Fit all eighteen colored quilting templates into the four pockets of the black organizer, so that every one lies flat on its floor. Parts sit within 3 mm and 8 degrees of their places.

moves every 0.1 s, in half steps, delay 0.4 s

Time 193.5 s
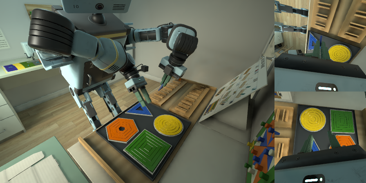C531 R513585371548571449451473417048e444509343 L531573393474594522571534439005e548521458

R536480561472488483500e550506579
R533490535480492487500e531506551
R526500511490496494500e513504522
R516502498
hold
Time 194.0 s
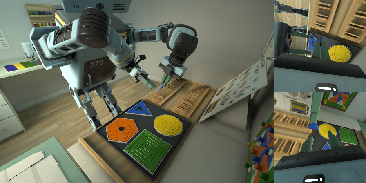C531 R522576394567541439455457422048e465508367 L531573393474594522571534439005e548521458

hold
hold
R502500498
R510504490
R520508485
R521510483
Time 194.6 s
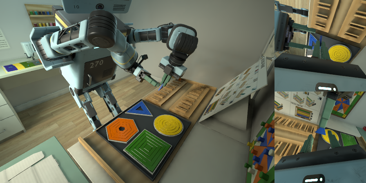C531 R527576396571534438455453424048e469509374 L531573393474594522571534439005e548521458

R516508486
R510504492
hold
hold
R498500500500500500482
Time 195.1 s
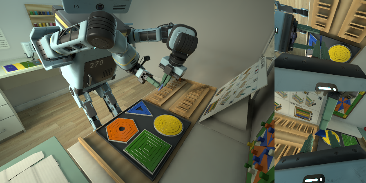C531 R530577394571534438455453424048e469510373 L531573393474594522571534439005e548521458

hold
R500500500
hold
hold
hold
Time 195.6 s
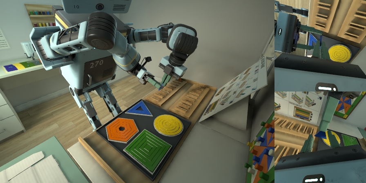C531 R532577393571534438455453424039e469510373 L531573393474594522571534439005e548521458

L500502502500500500515
hold
L500500500
hold
R498502500 L500496498
R496508502502500502500 L504488498
R488516500508500510500 L512484508500506500500
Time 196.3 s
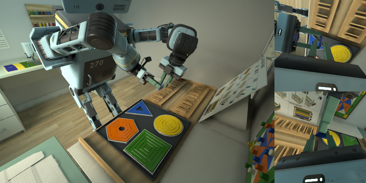C531 R532578393571534438455453424036e469510373 L531573393474594522571534439020e548521459

R480526497515500518500 L523486523496516500500
R472530495523500527500 L537498543492528500500
R464532491529500535500e466492447 L546512565490538500500
R460532491533500539500e460492443 L550524579490544500500
R458532491535500539500e458496445 L550528583490546498500
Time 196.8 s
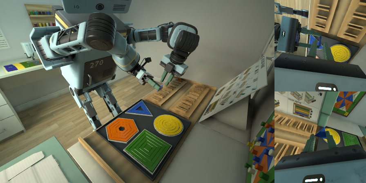C531 R530580393569540439458454422036e468511372 L533571394475594523569534436020e548520459

R458532491535500539500e458502447 L550530583490548498500
R458528493535500539500e459504453 L552530584488548500500
R458526493533500539500e461514455 L552530582488548500500
R456528493533500539500e465522459 L552532584490548500500
R458526495535500539500e467524463 L552528582490548500500
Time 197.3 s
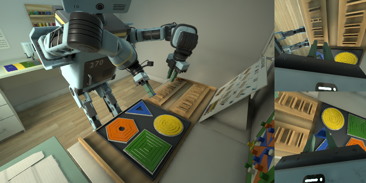C531 R520589390550575456471467410036e460510358 L545575413484596521540526412020e557522476

R458526495533500539500 L552530582488548500500
R462528495529500535500 L550532583488548498500
R470528497523500527500 L550526581488546498500
R480530497516500516500 L550528581490546500500
R490524498506500508500 L550528581490548500500
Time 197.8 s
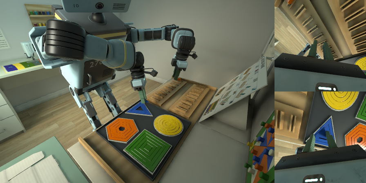C531 R508596389518597485480489403036e450514346 L559584435493599516497515401020e562525502

R498514500 L548530579488548500500e476508583
R500506500 L546528577488544498500e472504579
R500502500500500500500 L538520563492536498500
L525512543496526500500
L513508520498514500500
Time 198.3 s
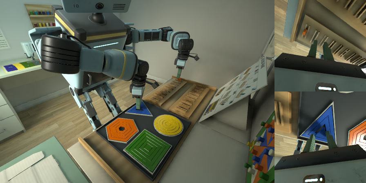C531 R503603388501600500481500402036e446522342 L572591457499600506455505411020e559531528

L506504508
hold
L500500500500500500500
hold
hold
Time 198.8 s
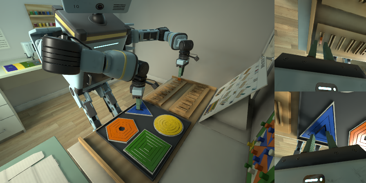C531 R503604388501600500481500402036e446523342 L580596469500600500435500424020e553532542

R502502496 L500506496
R502506492500498500500 L500514494
R502508494 L500522494
R502508498 L502524496
R500506500 L502520500
R500504500 L500514500500500500480
L500508500
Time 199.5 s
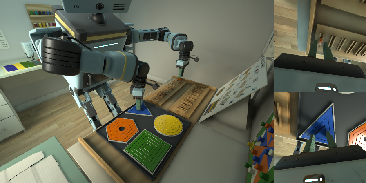C531 R503604387501600500482500402036e446523342 L580598469500600500435500424020e554532541

R500502500 L500504500
hold
R500502500
hold
hold
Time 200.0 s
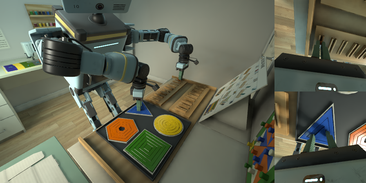C531 R503606387501600500482500402036e447524342 L580602468500600500435500424006e554534540

hold
L500494500
R500500500500500500510 L498486500
R500500500500500500506 L496468492500494500500
L491456482502486500500
L477454461508470500500
R500498498 L464462441512454500500e526482435
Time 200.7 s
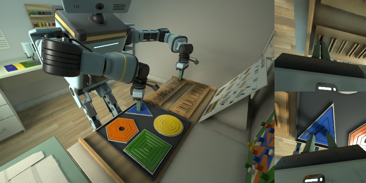C531 R503606387501600500482500402036e446524342 L580601468500600500435500424005e554534540

R500490498 L456472423514444502500e528480417
R500482500 L450476417516436502500
R500482500 L448480414516432502500
R502486500498500498500 L446482414516432500500
R508478504490500490500 L446480414516432500500e507484396
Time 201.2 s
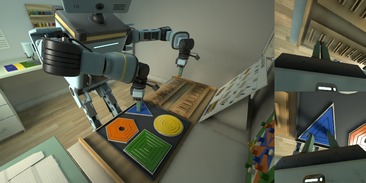C531 R503605387501600500482500402042e446524342 L574591459499600506457506410005e557531533

R516470508483500479494 L446480414516432502500
R522466511475500471500 L446478414516432502500
R528466513471500465500e521456529 L446480414516434500500
R530464515467500461500e527454537 L446480412516436500500e483492409
R530462517467500461500e533464541 L444480414514442500500e479490411
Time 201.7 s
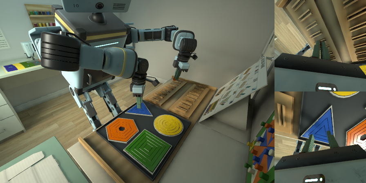C531 R504600387506600495481496402041e446520342 L560585436490598519517520404005e562527506

R530460517467500461500e537470547 L440480414510456500500e472486415
R532462515467500461500e539474551 L438484418506472500500
R530462517467500461500e542480559 L440486424502486500500
R528460517467502461500 L444486432
R527458519467500459500 L457490451
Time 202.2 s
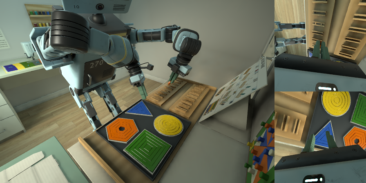C531 R512590391538587468476475406036e452509350 L545579413476594523565533432005e558525480

R528460517467500461500 L475496469
R532466511471500467500 L490498486
R532478501477500473500
R526490493486500484500e513514518 L500500500
R518500491494500494500e506514504
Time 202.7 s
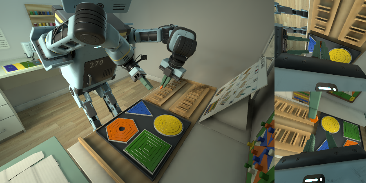C531 R519579396564554445463459417036e463505366 L531576395474594523571534439005e550523461

R510502492
hold
R500500500500500500500
hold
R502502498
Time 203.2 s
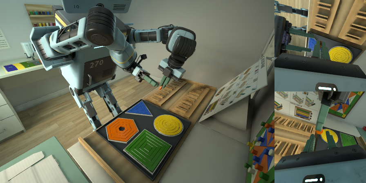C531 R526575395571534438456453424036e468507374 L530576394474594522571534439005e549523459

R510506492
R518510485
R520510485
R516508488
R508504492500500498500
hold
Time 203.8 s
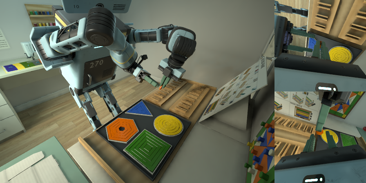C531 R527576395571534438456453424036e468507374 L530576394474594522571534439005e549523459

R500500500
R500500502500500500482
hold
R500500500
hold
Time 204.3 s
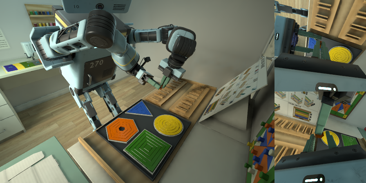C531 R531577392571533438455454424036e468509373 L530576394474594522571534439005e549523459

hold
hold
L500500500500500500515
hold
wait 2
R498502500502500502500 L502496500
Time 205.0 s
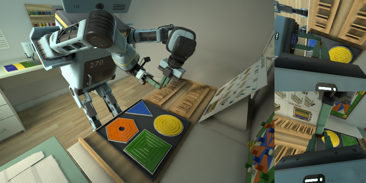C531 R531577392571533438455454424024e468509373 L530576394474594522571534439005e549523459

R494508498504500504500 L506486500
R482516487508500508500 L516474508
R465526473515500518500 L529464523
R449530457523500529500e452486433 L545460545
R438532444529500535500e432476420 L554466564
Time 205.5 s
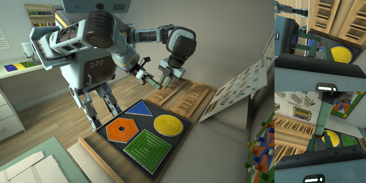C531 R530578392571534438456454423024e468509373 L531575394474594522571534439020e549523459

R430532440533500537500 L562468578
R428532440533500539500 L562470582
R428530440533500541500 L560470580
R428530440533500541500e408488439 L560472576e512462568
R428528442533502539500e409494447 L550476561e504456556
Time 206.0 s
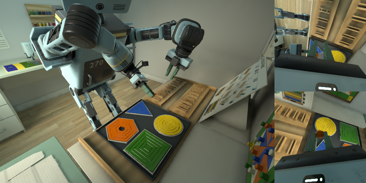C531 R518585381560560448466461415024e458506359 L541566405474594522571534439020e553519468

R428526444533502539500e408522443 L533482543e499466538
R428528444533500539500e413534450 L517494525e499484518
R430528442533498539500 L508496508e500494508
R437528450529498535500 Le500500500
R451530463523500527500
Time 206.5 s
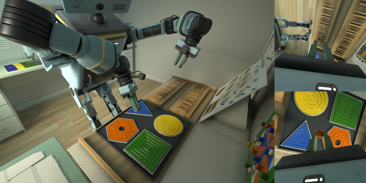C531 R499593365533590472476479405024e433503339 L556559425474594522571534439020e558513488

R467530477514500516500
R484524488506500508500
R494514496
hold
hold
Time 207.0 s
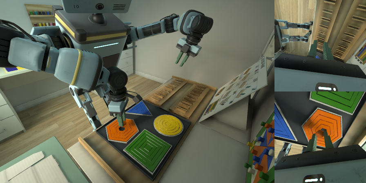C531 R482601352504600498480499402024e416511330 L558558427474594523571534439020e558511490

R502504498
R504508494e498516496
R504508496e496524494
R500506498e496518496
R500504500e498508498
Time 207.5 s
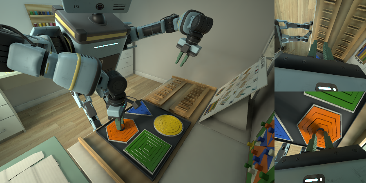C531 R481604351502600499480499402024e415514329 L558558427474594523571534439020e558510490

R500504500
R500504500
R500504500
hold
hold
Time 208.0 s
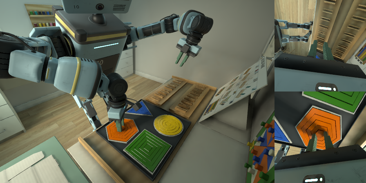C531 R481605351502600499480499402024e415518328 L558558427474594523571534439020e558511490

R500500500500500500510
R500500500500500500506
hold
hold
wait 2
R500496500
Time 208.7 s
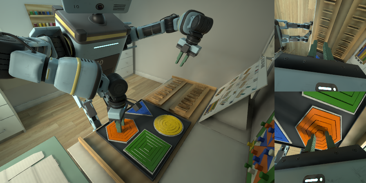C531 R481606350502600499480499402030e415518328 L558558427474594523571534439020e558511490

R500488500
R500480498
R498480496
R488476486500504500500
R477464469500508502500
R463450451500512500500
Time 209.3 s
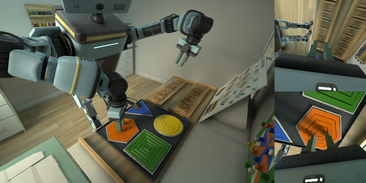C531 R481604351502600499480499402030e415517328 L558558427474594523571534439020e558511490

R454446437500514500500
R446444428500516500500e422486500
R446444426500518502500e426484504
R448446428500518502500e430500504
R450448431500518500500e438518502
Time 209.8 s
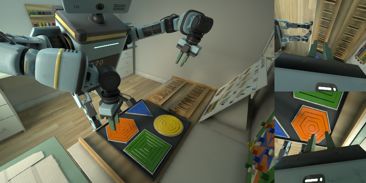C531 R475594342502600499474500404030e406514327 L558558427474594523571534439020e558511490

R458456441500514500500
R471470459500510500500
R485484478
R496494492498502502500
hold
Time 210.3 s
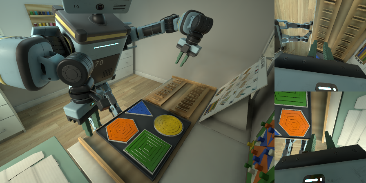C531 R461579323502600499459500409030e385514328 L558558427474594522571534439020e558511490

R500500500
L500500500
hold
hold
hold
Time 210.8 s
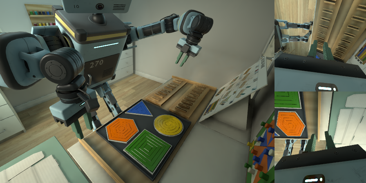C531 R458576319501600499456499410030e381514328 L558558427474594523571534439020e558511490

hold
hold
hold
hold
hold
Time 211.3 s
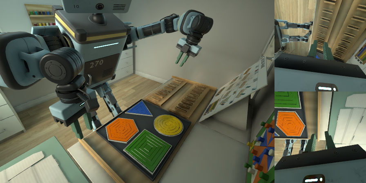C531 R458576319501600499456499410030e381514328 L558558427474594523571534439020e558511490

hold
hold
hold
hold
hold
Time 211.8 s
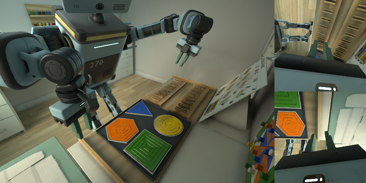C531 R458576319501600499456499410030e381514328 L558558427474594523571534439020e558511490

done
